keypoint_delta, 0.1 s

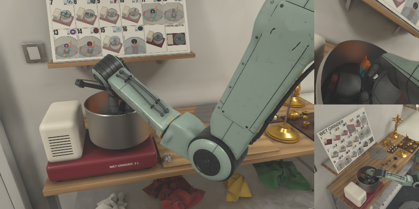R -145 403 735, -9 99 6, 23 -3 97, 26, tips 22 26 129, 23 88 131, 8 54 76, -13 51 67. Base. Camera 562, -1 43 90, 100 3 0

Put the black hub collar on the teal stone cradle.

R500500500499500495502500504t500499500i500501500m500500500r500500500 B500500500
